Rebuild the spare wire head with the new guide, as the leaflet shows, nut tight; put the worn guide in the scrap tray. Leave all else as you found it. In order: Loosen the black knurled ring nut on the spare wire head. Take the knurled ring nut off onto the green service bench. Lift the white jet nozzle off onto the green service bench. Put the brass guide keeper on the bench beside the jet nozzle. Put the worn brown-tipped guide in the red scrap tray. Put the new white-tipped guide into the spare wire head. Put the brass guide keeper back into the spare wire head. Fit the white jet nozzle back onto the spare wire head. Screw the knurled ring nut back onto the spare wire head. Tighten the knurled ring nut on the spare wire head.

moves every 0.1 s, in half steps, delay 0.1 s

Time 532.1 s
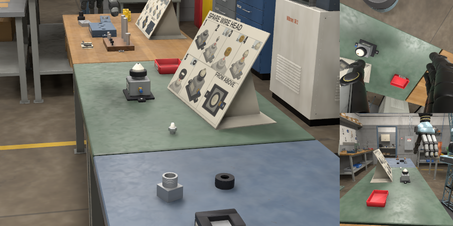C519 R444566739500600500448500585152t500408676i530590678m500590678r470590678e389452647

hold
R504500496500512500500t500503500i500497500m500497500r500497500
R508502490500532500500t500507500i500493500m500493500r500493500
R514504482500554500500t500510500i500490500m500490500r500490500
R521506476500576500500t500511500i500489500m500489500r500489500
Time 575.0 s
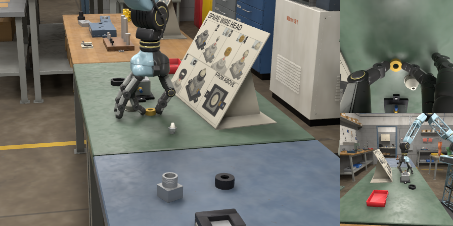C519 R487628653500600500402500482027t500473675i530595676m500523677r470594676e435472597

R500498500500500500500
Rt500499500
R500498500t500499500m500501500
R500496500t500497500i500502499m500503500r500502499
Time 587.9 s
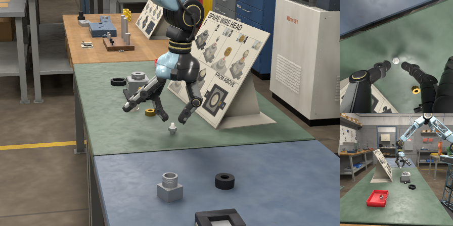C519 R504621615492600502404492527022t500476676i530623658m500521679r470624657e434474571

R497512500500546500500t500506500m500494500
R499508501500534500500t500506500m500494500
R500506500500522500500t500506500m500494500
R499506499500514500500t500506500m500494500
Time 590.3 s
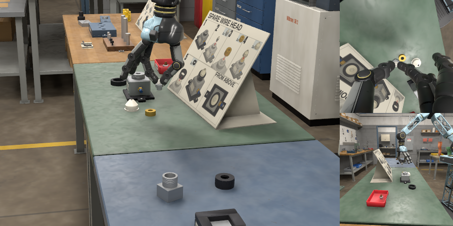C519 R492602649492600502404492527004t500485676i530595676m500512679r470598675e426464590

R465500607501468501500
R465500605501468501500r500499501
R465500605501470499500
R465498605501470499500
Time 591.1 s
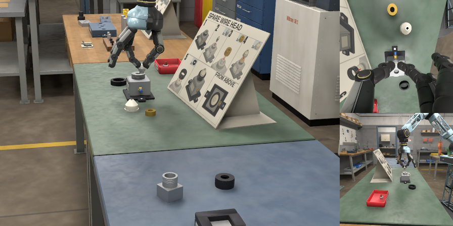C519 R478602694492600498402491481004t500485676i530595676m500512679r470595677e434471612

R487512539501488499500
R495510521e512514510
Re508510500
hold
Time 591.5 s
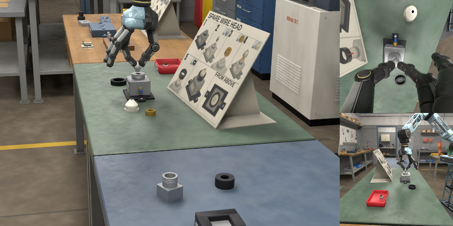C519 R475604702492600498404492474004t500485676i530595676m500512679r470595677e436474615

R500500497500500500500
hold
R501506499
R503512500
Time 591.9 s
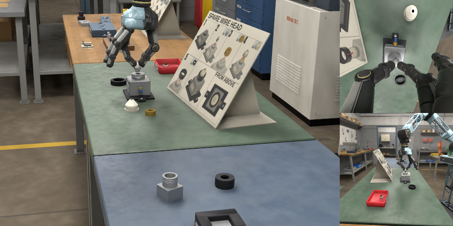C519 R475604702492600498404492474004t500485676i530595676m500512679r470595677e436474615

R503516500
R503514500
R500508500
hold
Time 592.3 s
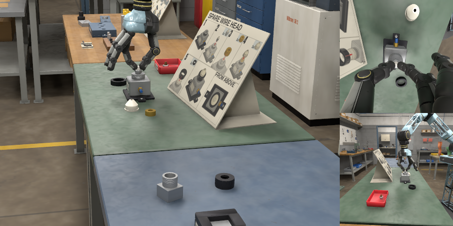C519 R476607702492600498404492474004t500485676i530595676m500512679r470595677e438476616

hold
Rt500505498m500490495
Rt500502499m500496498
R500498500t500499500m500501500
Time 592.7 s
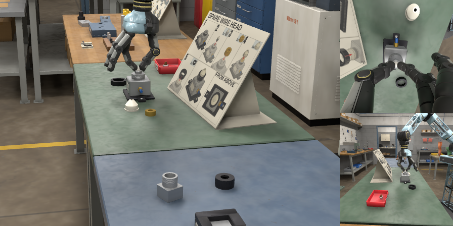C519 R476607702492600498404492474005t500484676i530595676m500513679r470595677e438476616

hold
R499496499t500499500m500501500
R499492499t500499500
R500476492t500497500m500503500
R505462479t500494500i500509496m500507500r500509496
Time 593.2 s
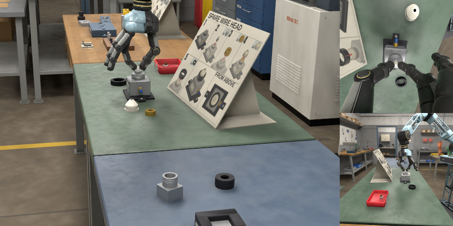C519 R476606701492600498404492474007t500483676i530595676m500514679r470595677e437474615

R514470444500498497500t500491500i500519490m500510500r500517491
R521490410t500488500i500520489m500511500r500521487
R523500395502498496500t500487500i500517488m500512500r500517488
R523500395502500496500t500487500i500513490m500512500r500513489
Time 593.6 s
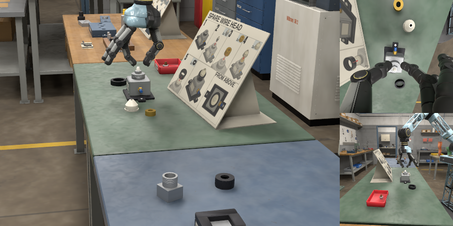C519 R480601684495600499404494473031t500472676i530614665m500525679r470614666e432468603

R523504398500500494500t500487500i500509492m500512500r500509492
R525516399500498494500t500487500i500507495m500512500r500506495
R522536405502498496500t500490500m500510500r500504497
R518554416500500497500t500494500
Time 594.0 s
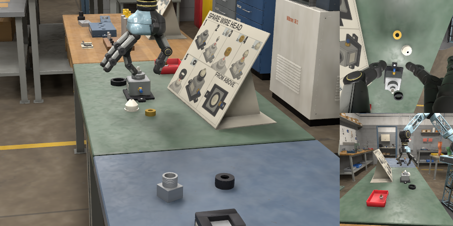C519 R484603665498600500404498472055t500459676i530623658m500538679r470623658e428465591

R514568441500500497500
R509572465
R504564483
R502548496
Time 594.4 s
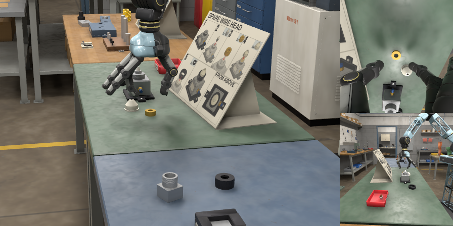C519 R487618653499600500404499472063t500456676i530624657m500542679r470624657e434470588

R500526500
hold
R499498499
hold
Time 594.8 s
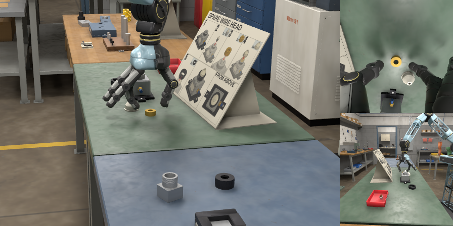C519 R487623653500600500404500472064t500456676i530624657m500542679r470624657e435472589

R500502500t500502500m500498500
R500510500t500505500m500494500
R500520500t500509500m500491500
R500522500t500511500m500489500
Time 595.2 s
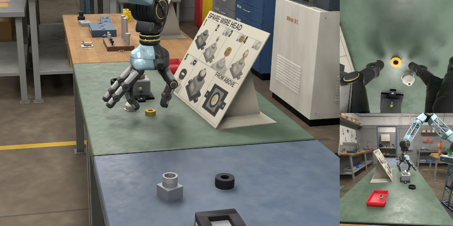C519 R487624653500600500404500472059t500458676i530624657m500539679r470624657e436473590

R499520501t500512500m500488500
R499514501t500513500m500488500
R500510500t500503499m500495498
Rt500507498i500495504m500488497r500495504
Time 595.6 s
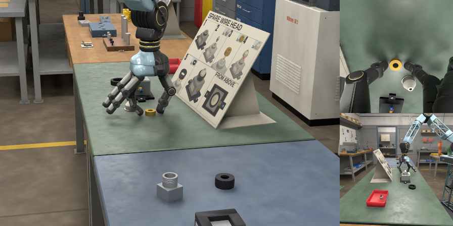C519 R487628653500600500404500472033t500470676i530624657m500527678r470624657e438474590

Rt500512496i500493506m500481493r500493506
R499506499t500514496i500493506m500479493r500493506
Ri500492506m500482494r500492506
Ri500492506m500483494r500492506
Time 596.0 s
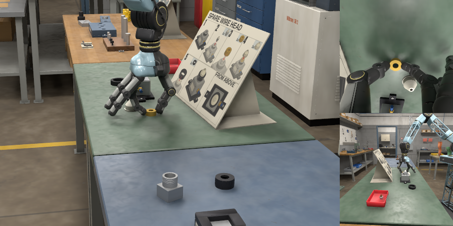C519 R487628653501600500404501472026t500472675i530618663m500521677r470618663e438474591

Ri500492506r500492506
R497504497i500492505r500492505
R497500497i500492505r500492505
R499494499i500492505r500492505
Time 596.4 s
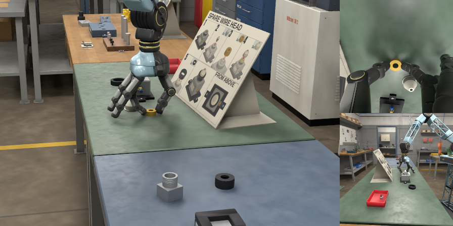C519 R487628653501600500404501472026t500472675i530608670m500521677r470608669e438474591

R499468501i500492505r500492505
R498440504
R495416515
R492406529
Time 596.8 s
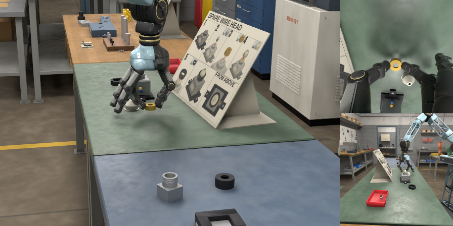C519 R486619654500600500404500472026t500473675i530600675m500522677r470600675e432469589

R487412555
R482430576
R477456594
R477476602500502500500
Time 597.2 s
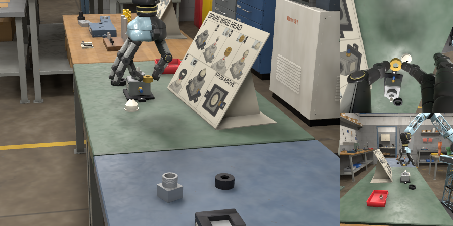C519 R483602667500600500404500472026t500473675i530599675m500522677r470599675e426463595

R475490606
R474498605500502500500
R476502595
R479502581
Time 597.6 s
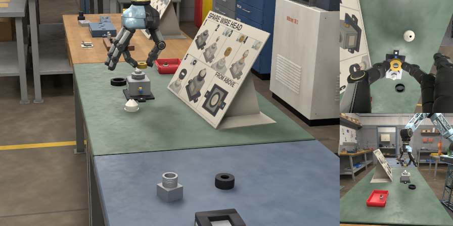C519 R477600692500600499404500473026t500473675i530599675m500522677r470599675e429466609

R484506560e514520533
R490512539
R498510518
hold
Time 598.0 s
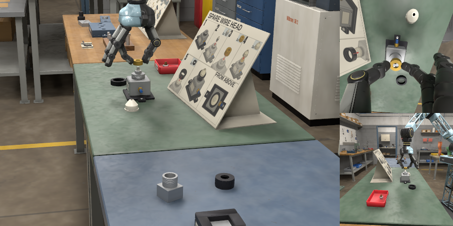C519 R475602701500600499404500473026t500473675i530599675m500522677r470599675e432470615

R499500499
hold
R500502500
R500508500
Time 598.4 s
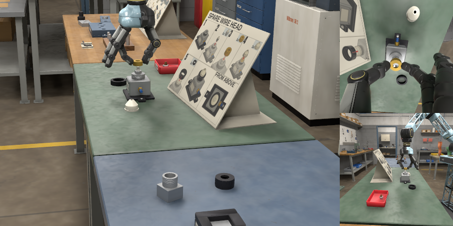C519 R475602702500600500404500473026t500473675i530599675m500522677r470599675e432470615

R503518500
R503524500
R500524500
R499520499
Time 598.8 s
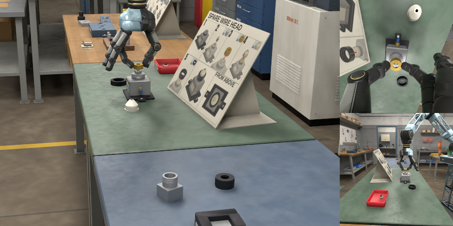C519 R475607702500600500404500473026t500473675i530599675m500522677r470599675e434472616

R500518500
hold
R500504500
hold
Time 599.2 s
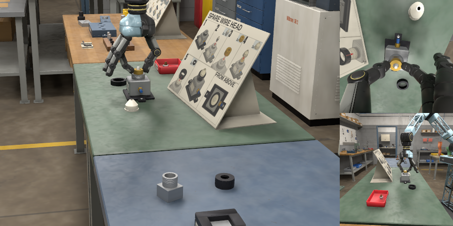C519 R475609702500600500404500473026t500473675i530599675m500522677r470599675e435473617

hold
R500500500t500510497i500500499m500487495
Rt500503499i500500499m500495499
Rt500499500i500501500m500500501
R499498499i500501500m500501500
Rt500499500
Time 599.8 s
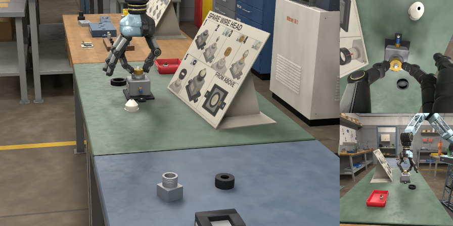C519 R475609702500600500404500473028t500472675i530600674m500523678r470599675e434473616

Rt500499500m500501499
R500496500t500497500m500502500
R500490500t500492500i500508495m500509500r500508495
R500472497t500489500i500515491m500512500r500514491
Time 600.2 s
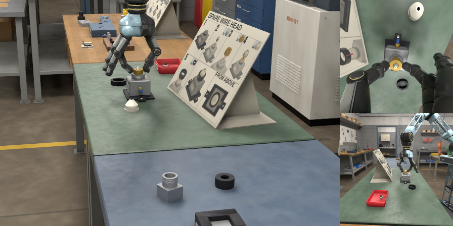C519 R475608701500600500404500473034t500469675i530600674m500526677r470600675e434472616

R498456486t500487500i500516490m500514500r500515491
R495462453t500487500i500514490m500513500r500515489
R492480420t500487501i500511491m500513501r500513490
R492496402t500488501i500508493m500512501r500510492
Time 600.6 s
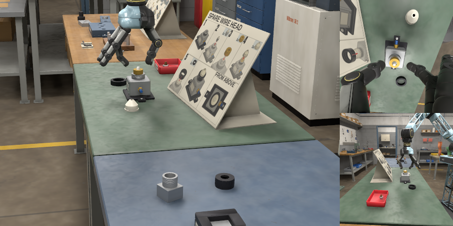C519 R474601692500600500404500473064t500455676i530617664m500542678r470618663e428466609

R491506398t500492500i500509492
R489522402t500496500i500505496
R490536409i500505496
R493552430499502501500
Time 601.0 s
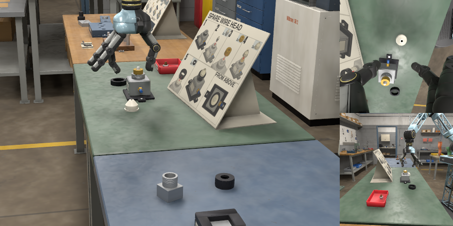C519 R472604673500600500404500473079t500447676i530622659m500550678r470624657e423461597

R495562453r500500499
R498558477
R500546492500500500500i500502498r500501499
R500524497r500505496
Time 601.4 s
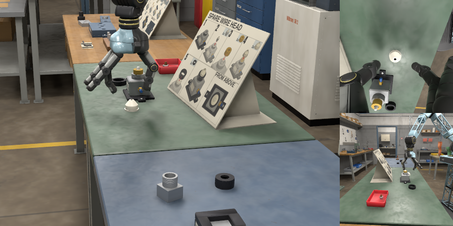C519 R471617664500600500403500474080t500447676i530623659m500550678r470621661e428465596

Rr500505496
Rr500503497
Ri500503497
R500502500t500502500i500502498m500498500
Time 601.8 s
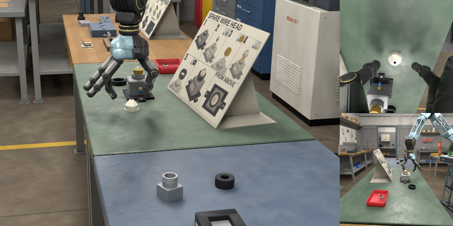C519 R471618664500600500403500474080t500447676i530623659m500550678r470624658e428465597

R500514500t500505500m500495500
R501526501t500509500m500491500
R503532503t500511500m500489500
R503530503t500512500m500488500
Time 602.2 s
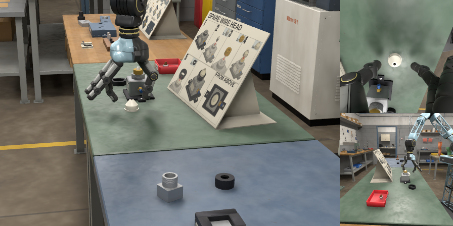C519 R472622664500600500403500474069t500452676i530622660m500544678r470622660e431468598

R501524501t500512500m500488500
R501518501t500512500m500488500
R500512500t500511500m500494500
R500508500t500506500m500494500
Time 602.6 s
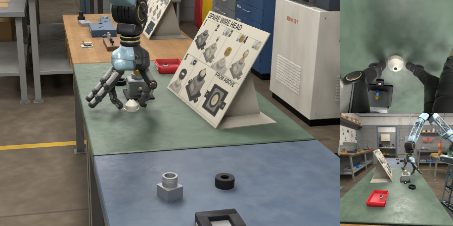C519 R472628664500600500403500474040t500467676i530622660m500530679r470621660e434470600

Rt500501499m500498499
Rt500503499i500502498m500492498r500502498
Rt500508498i500498501m500485496r500499501
Rt500512497i500494505m500481495r500495504
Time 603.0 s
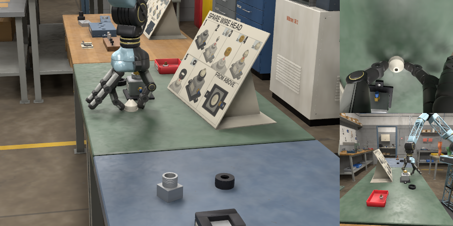C519 R472628664500600500403500474036t500469676i530621660m500528678r470621660e434470600

Ri500492506m500483495r500492506
Rt500512497i500494505r500491507
Ri500495503r500492506
R500498500i500498501r500492505
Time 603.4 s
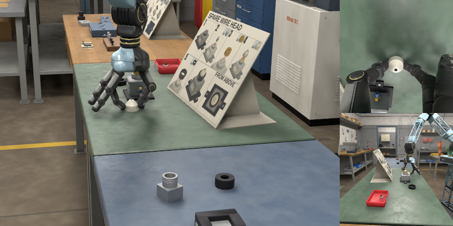C519 R472628664500600500403500474033t500470676i530610669m500526678r470613667e434470600

R500490500i500498501m500483495r500496502
R499466501i500494503r500499501
R500440503i500494504r500495503
R501418516i500494504
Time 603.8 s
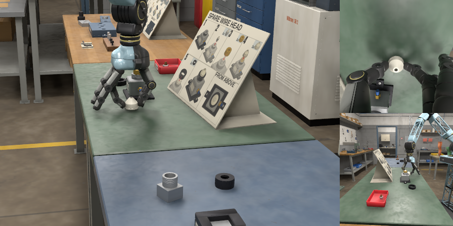C519 R472621665500600500403500474033t500470676i530605672m500526678r470608670e430467598

R503410533i500495503r500497502
R504416555i500499501r500498501
R505432577
R508456595i500501499m500484495r500499500
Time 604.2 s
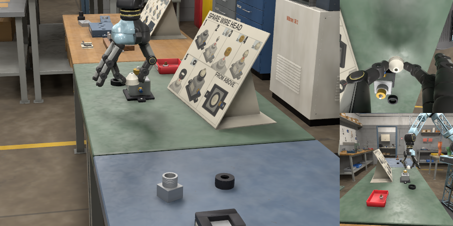C519 R473605673500600500403500474033t500470676i530602674m500526678r470603673e424461600

R509478602i500504497r500499500
R507492597r500498501
R505500582t500510497i500499500r500496502
R504508561
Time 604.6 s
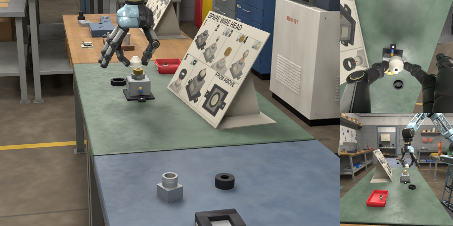C519 R474600696500600499403499474033t500470676i530605671m500526678r470600674e429467612

R504514540
R503510519i500495502r500498501
R501502504
Rt500511497i500496502
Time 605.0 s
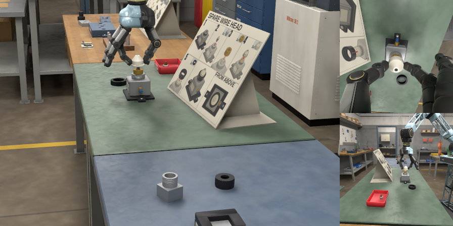C519 R475602702500600500403500474033t500470676i530599675m500526678r470598675e431469615

Ri500496502r500499500
hold
R501508499
R503516500r500498501
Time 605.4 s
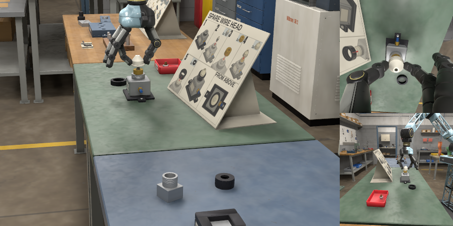C519 R475603702500600500403500474033t500470676i530595676m500526678r470597676e432470615

R503522500
R500524500
R499522499
R500518500
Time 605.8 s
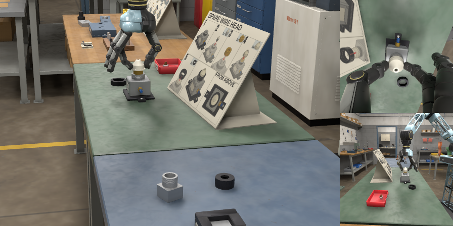C519 R475607702500600500403500474033t500470676i530595676m500526678r470595677e434472617

R500510500
hold
hold
Rt500510497m500489497
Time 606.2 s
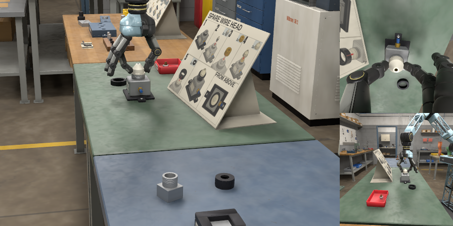C519 R475609702500600500403500474033t500470676i530595676m500526678r470595677e434472617

Rt500500502i500499500m500495500r500499500
Rt500477507i500498501m500516505r500498501
Rt500452505i500497501m500547504r500497501
Rt500443499i500497501m500553502r500497501
Rt500454494i500497501m500540498
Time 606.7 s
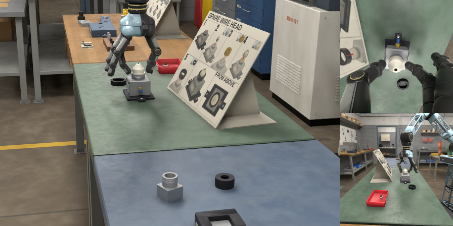C519 R475609702500600500403500474086t500444683i530593677m500553684r470593677e434472617

Rt500476494m500523495
Rt500489496m500515495
Rt500494497
R500496500t500498498i500497500m500503498r500498500
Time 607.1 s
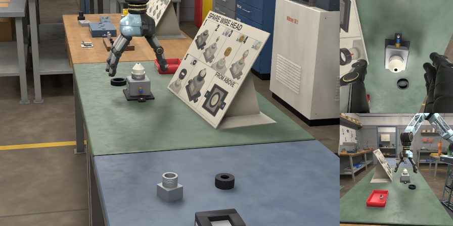C519 R475609702500600500403500474152t500410677i530591678m500588679r470591678e434472617

R500476500t500502499i500494500m500495499r500494500
R497456506t500507500i500491500m500491500r500491500
R483450526t500509500i500490500m500490500r500490500
R469458550t500511500i500490500m500490500r500490500
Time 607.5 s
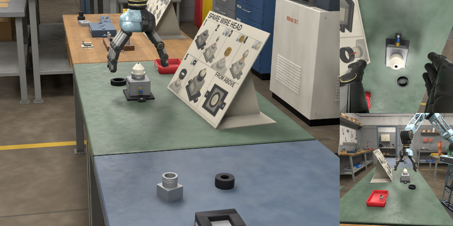C519 R475603703500600500403500474145t500414676i530583678m500582678r470583678e431469617

R460476572t500509500i500490500m500489500r500490500
R454494583t500508500i500489500m500489500r500489500e502512550
R451514585t500506500i500489500m500489500r500489500
R454528583t500506500i500488500m500489500r500489500
